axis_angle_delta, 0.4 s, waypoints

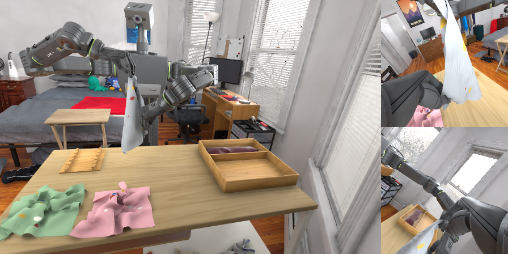R 485 -52 403, -5 49 -87, 3 87 49, 0, tips 12 39 103, 19 42 106, 3 39 104, -11 38 102, -24 40 92. L 540 3 227, -36 -7 -93, -5 100 -6, 0, tips 11 -36 104, 18 -40 105, 3 -39 106, -11 -38 102, -23 -40 92. Base. Camera 1227 -29 499, -89 26 -37, 25 96 8

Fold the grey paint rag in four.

right position: 0.6 0.3 -0.9; rotation: -0.07 0.01 -1.00 13.7; thumb: 0.7 3.6 -2.6; index: -0.4 -2.5 -1.4; middle: 0.2 -1.1 -0.7; ring: 0.0 0.0 0.0
left position: 0.9 5.3 1.5; rotation: -0.32 -0.35 0.88 15.2; thumb: 0.8 -3.8 -2.7; index: -0.4 2.2 -1.3; middle: 0.1 1.2 -0.7; ring: 0.0 0.0 0.0; little: 0.0 0.0 0.0
base: 0.0 0.0 0.0
